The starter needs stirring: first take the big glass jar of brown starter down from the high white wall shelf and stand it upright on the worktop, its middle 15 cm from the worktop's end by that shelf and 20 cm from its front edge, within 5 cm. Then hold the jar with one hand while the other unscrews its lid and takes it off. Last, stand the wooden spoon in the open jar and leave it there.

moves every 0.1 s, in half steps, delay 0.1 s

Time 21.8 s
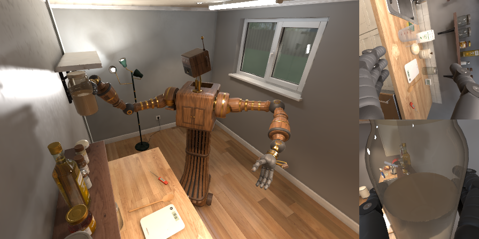C530 R361593475515502401401501485111t500434648i523563647m500563647r477563647e391661567 L596679404435532431453412504110t500565645i523437647m500437647r477437647e665636521

R536590509502472501500 L480530521500468522500
R535586511502474501500 L483524520501470521500e506608523
R531570514499478502500 L484518519505476516500e497612519
R527556514499484502500 L483516516509480514500e488606514
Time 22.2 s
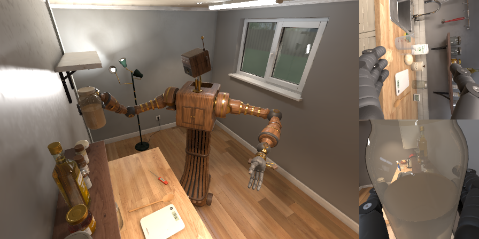C530 R369616474536502407407502464111t500434648i523563647m500563647r477563647e390672577 L592686407448521417469405495110t500565645i523437647m500437647r477437647e669657526

R526550516499484502500 L482514513508482511500
R530560516501482503500 L477510510509480514500
R532570517501482503500 L467506508514480516500
R534576518500482500500 L459504501519482516500
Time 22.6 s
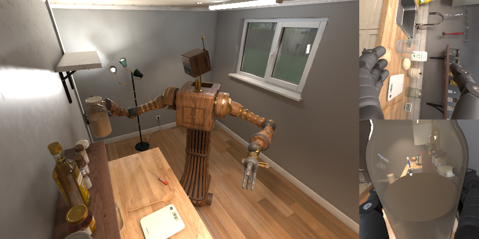C530 R374631476548501412412500452111t500434648i523563647m500563647r477563647e391678584 L587690409459523412479403484110t500565645i523437647m500437647r477437647e664682528

R533574519500482500500 L452500493522486514500
R532570521499482502500 L448498487523490512500
R535572523499482502500 L444496478525492513500
R539576525500484500500 L440496473528492512500
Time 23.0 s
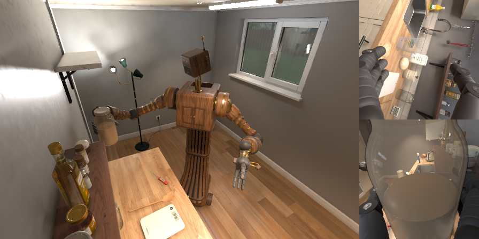C530 R380650479559500419419500441111t500434648i523563647m500563647r477563647e392685590 L576691407466534412492406467110t500565645i523437647m500437647r477437647e642708521

R540580527500484500500 L432496469533494510500
R542582533499482502500 L424494468537498508500
R542586536499482502500 L418492471536500505500
R543586538500484500500 L416492475538502501500
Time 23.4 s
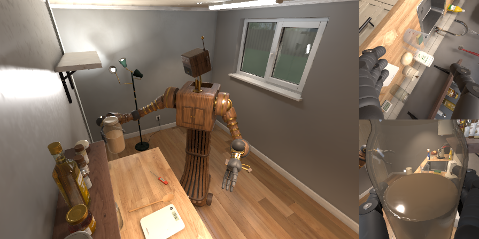C530 R389670485568500427427499432111t500434648i523563647m500563647r477563647e395692597 L560691400465551422500416445110t500565645i523437647m500437647r477437647e609716505

R546584542500484500500 L417490482537502499500
R548580543499484502500 L418486489535504498500
R547580545501484503500 L417484495537504494500
R548578547502484501500 L417482500536504492500
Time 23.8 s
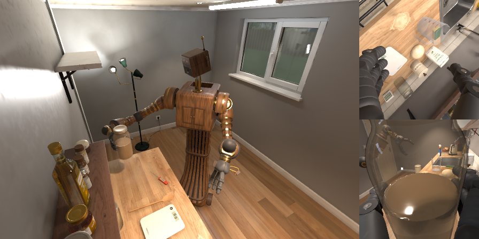C530 R397691493576499435435499424111t500434648i523563647m500563647r477563647e399698604 L540690395464571439498435424110t500565645i523437647m500437647r477437647e581706491

R547578549500484500500 L417480509535506489500
R548578552500486500500 L417478516534506486500
R546572551502488501500 L419474521531506484500
R543564547502488501500 L420472528530508482500
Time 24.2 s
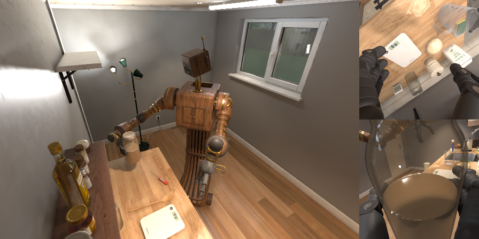C530 R407710503582499443443499418111t500434648i523563647m500563647r477563647e404705609 L521687397469588463490458410110t500565645i523437647m500437647r477437647e561687483

R536550539502490501500 L423472535526508480500
R527538530502492501500 L429474537524508479500
R520526522 L436480541520508479500
R514518516502496501500 L443482545516508481500
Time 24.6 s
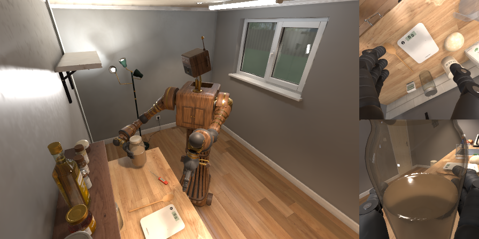C530 R415724511586499449449500414111t500434648i523563647m500563647r477563647e408709613 L503682404482597484480481404110t500565645i523437647m500437647r477437647e546665482

R513514514 L449486546514508482500
R511510510499498502500 L460486542510506485500
R509510509499498502500 L471492534508506488500
R506502505 L484496521
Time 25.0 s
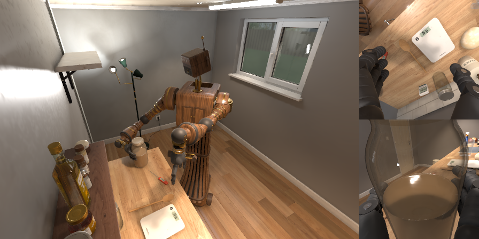C530 R417730514587499451451501413111t500434648i523563647m500563647r477563647e411712614 L491679413496600495472495404110t500565645i523437647m500437647r477437647e538647485

hold
hold
hold
hold
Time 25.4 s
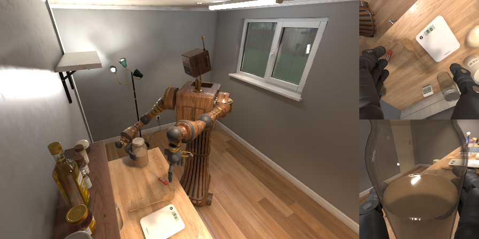C530 R417731514587499451451500413111t500434648i523563647m500563647r477563647e411712614 L489679416498600497471497404110t500565645i523437647m500437647r477437647e536643487

L504496502500500500500
R504500502t500520504i500487502m500487502r500487502
R506500501t500502500i500499500m500499500r500499500
Rt500499500i500501500m500501500r500501500
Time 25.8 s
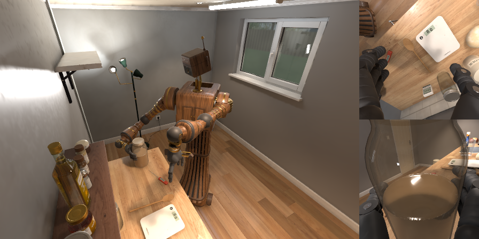C530 R417731514587499451451500413111t500434648i523563647m500563647r477563647e411712614 L489679416498600497471497404110t500565645i523437647m500437647r477437647e537642487

Rt500497500i500502500m500502500r500502500
Rt500497501i500503501m500503501r500503501
Rt500497500i500505501m500505501r500505501
Rt500497499i500506500m500506500r500506500
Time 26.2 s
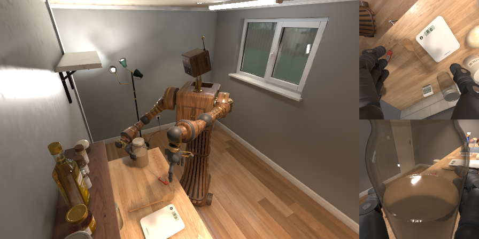C530 R418730514587499452452500413120t500429647i523567646m500567646r477567646e411712614 L489679416498600497471497404110t500565645i523437647m500437647r477437647e537642487

Rt500497499r500504500
Rt500496498
Rt500496498
L501498503
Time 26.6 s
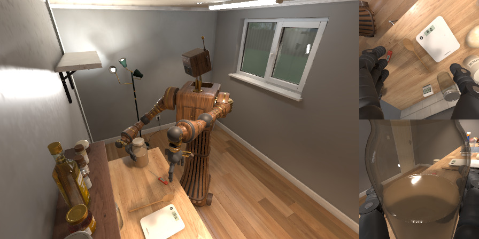C530 R418731514587499451451500413126t500425646i523573646m500573646r477573646e411712614 L490679416498600497471497404110t500565645i523437647m500437647r477437647e537642487

Rt500499499
Rt500501500
Rt500502500
hold
R500500500t500501500
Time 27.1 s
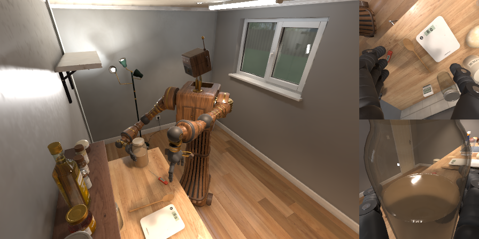C530 R418731514587500451451500413126t500425645i523573646m500573646r477573647e411712614 L490679416498600497471497404110t500565645i523437647m500437647r477437647e537643487

R497502501
R493502501
hold
hold
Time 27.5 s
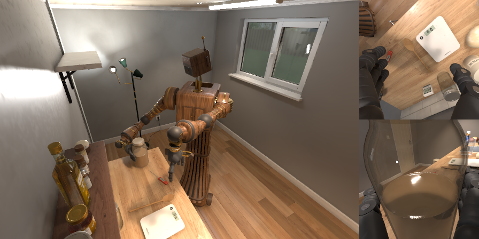C530 R417731514587500451451500413126t500425645i523573646m500573646r477573647e411712613 L490678416498600497471497404110t500565645i523437647m500437647r477437647e537643487

hold
R503498499t500506500i500495500m500495500r500495500
hold
R503500499i500495500m500495500r500495500
Rt500504500i500495500m500495500r500496500
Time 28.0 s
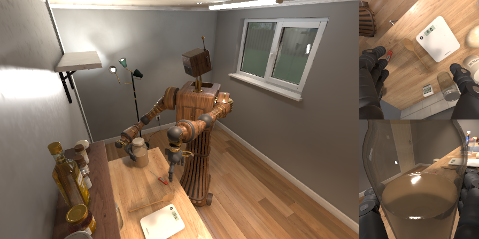C530 R417731514587500451451500413120t500431645i523568647m500568647r477568647e411712613 L490678416498600497471497404110t500565645i523437647m500437647r477437647e537643487

Ri500495500m500495500r500495500
Rt500503500i500495500m500495500r500496500
Rt500503500i500496500m500495500r500496500
Rt500504502m500497501
Rt500520504i500490502m500489502r500490502
Rt500536503i500482503m500482503r500482503
Rt500541500i500478502m500478502r500479502
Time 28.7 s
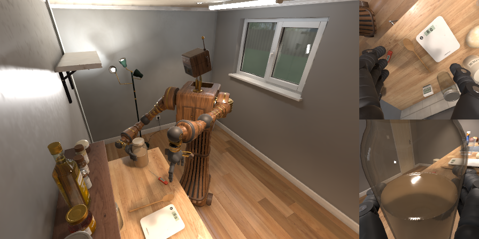C530 R417731514587500451451500413111t500434646i523563646m500563647r477563647e411713613 L490678416498600497471497404110t500565645i523437647m500437647r477437647e537643487

R500498500t500540499i500476502m500476502r500477502
R501496498i500475502m500475502r500476502
R504484488
R511470474
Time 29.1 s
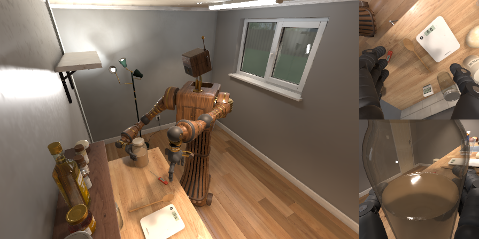C530 R418731514587500451451500413107t500438646i523563647m500563647r477563647e411712613 L490678416498600497471497404110t500565645i523437647m500437647r477437647e537643487

R527456449t500539499i500477502m500477502r500477502
R541448429497498501500
R550446416
R556452410
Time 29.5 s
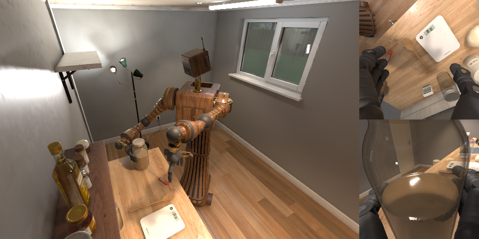C530 R422726504588499452452501412107t500438645i523563647m500563647r477563647e413716606 L489679416499600498471497404110t500565645i523437647m500437647r477437647e537643487

R557464408
R556474410
R558480411497502501500
R560484410
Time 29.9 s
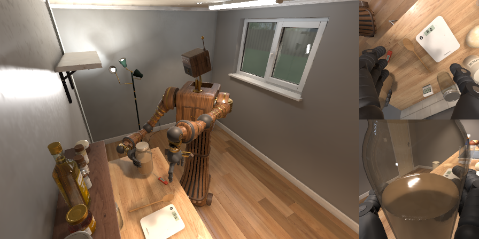C530 R433720483588499452452500412107t500438645i523563647m500563647r477563647e422722587 L489679416498600498471497404110t500565645i523437647m500437647r477437647e537643487

R564486412
R566486412
R568490413
R568492416
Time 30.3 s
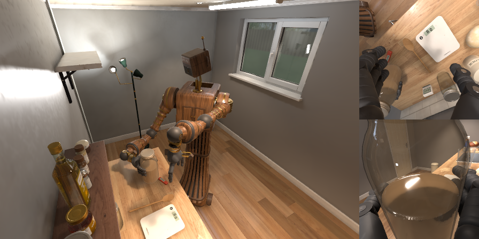C530 R446719462588498452452500412107t500438645i523563647m500563647r477563647e434723568 L489679416498600498471497404110t500565645i523437647m500437647r477437647e537643487

R569492419499502502500
R573490421
R575488420
R578488423499502502500
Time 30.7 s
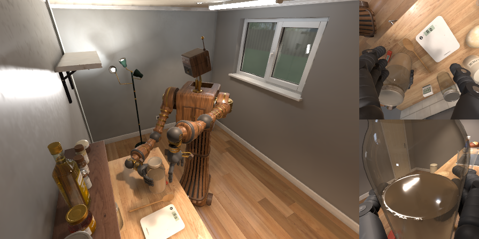C530 R461720443587498452452500413107t500438645i523563647m500563647r477563647e445719551 L489679415498600498471497404110t500565645i523437647m500437647r477437647e537643487

R580488424498504504500
R578488428
R573486434498506504500
R566486442500508504500
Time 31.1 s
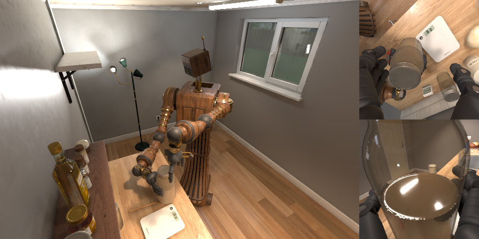C530 R478720426587499451451499413107t500438645i523563647m500563647r477563647e454710536 L489679415498600498471497404110t500565645i523437647m500437647r477437647e537643487

R553488458498506504500
R536486474498506504500
R517486489 L501494507
R507486499 L502496505
